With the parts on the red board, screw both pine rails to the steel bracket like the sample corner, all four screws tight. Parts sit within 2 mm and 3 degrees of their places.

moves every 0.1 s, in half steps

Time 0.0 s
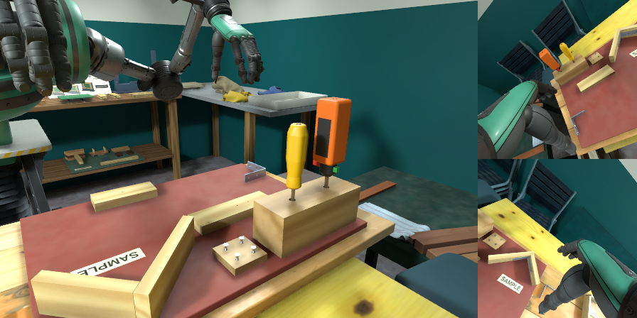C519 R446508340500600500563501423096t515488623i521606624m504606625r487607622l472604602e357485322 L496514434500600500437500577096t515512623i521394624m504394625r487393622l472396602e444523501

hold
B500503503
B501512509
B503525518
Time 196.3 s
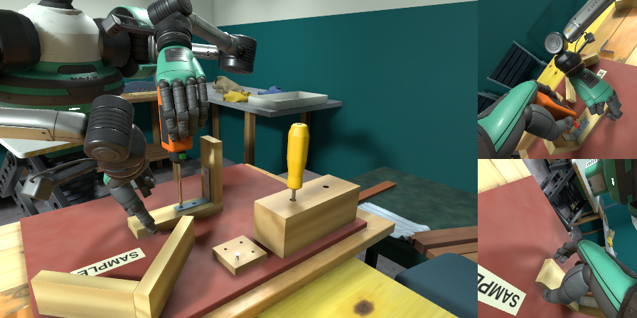C519 R457570372530593522442499582063t515508625i524585626m506585625r490540566l479539559e380513334 L473532380503600501477500597032t529474623i519423625m503430625r488432622l472429609e501504478

L503536503
L503536503
L503536501
L503536501
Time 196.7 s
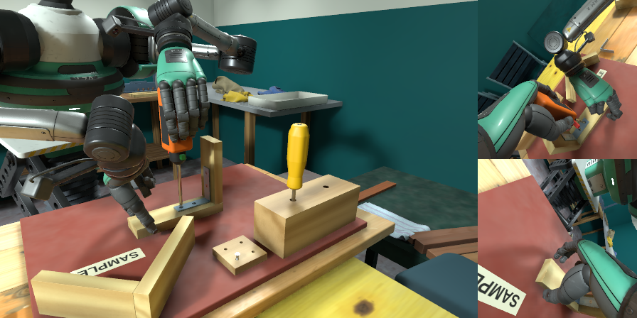C519 R457570372530593522442499582063t515508625i524585626m506585625r490540566l479539559e380513334 L473532380503600501477500597032t529474623i519423625m503430625r488432622l472429609e501504479

L503538501
hold
hold
hold
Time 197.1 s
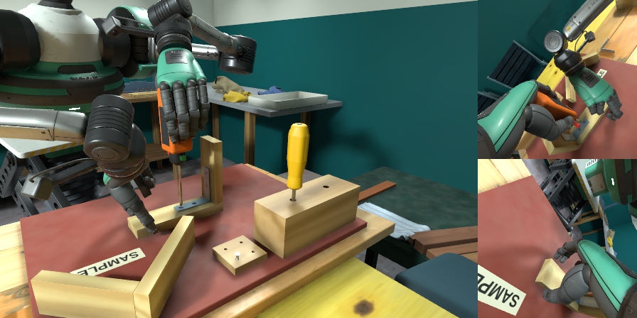C519 R457570372530593522442499582063t515508625i524585626m506585625r490540566l479539559e380513334 L473532380503600501476500597032t530473623i518423625m503430624r488432622l472429609e501505478

L501536504
L501536504
L501538502
hold
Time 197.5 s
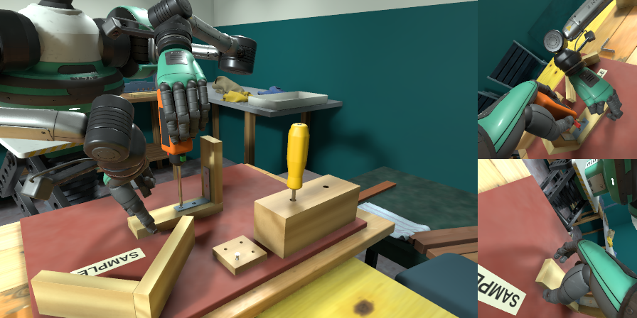C519 R457569372530593522442499582063t515508625i524585626m506585625r490540566l479539559e380513334 L473533380503600501476500597032t531473623i518423625m503430624r488432622l472429609e501505479

hold
hold
L503536503
L503538503
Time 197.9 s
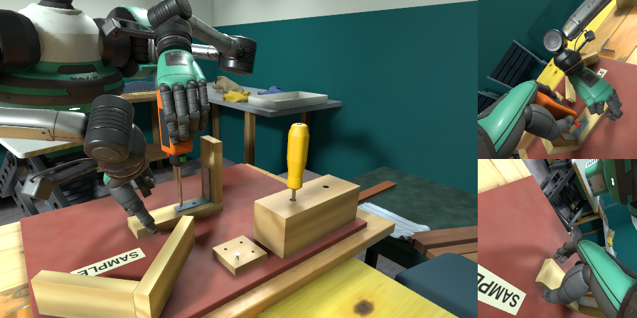C519 R457570372530593522442499582063t515508625i524585626m506585625r490540566l479539559e380513334 L473533380503600501476500597031t532473623i518423625m503431624r488432622l472429609e501505479

hold
hold
hold
L501522502503504501500
L501508502503502501500
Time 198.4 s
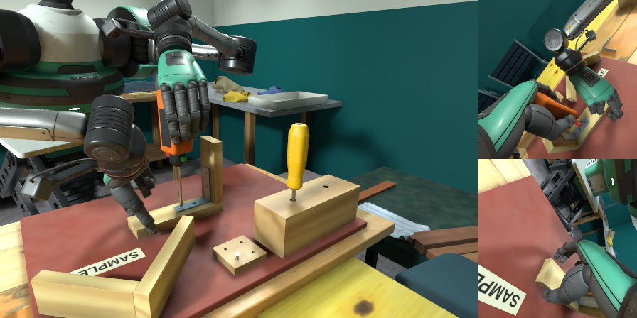C519 R458570372530593522442499582063t515508625i524585626m506585625r490540566l479539559e380513334 L473533380503600501475500597031t532473622i518423625m503431624r488432622l472429609e501505479

L500496500500502500500
L500486500
L500484500
Lt496461482m501515495r500501499
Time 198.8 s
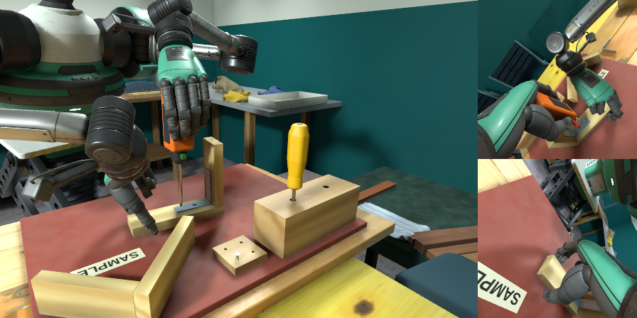C519 R458570371530593522442499582063t515508625i524585626m506585625r490540566l479539559e380513334 L474531380503600501476500597033t527473623i520422625m504427625r488431622l472429609e501504479

hold
Lt498461481r500504499
L500496500r500505499
L501476497
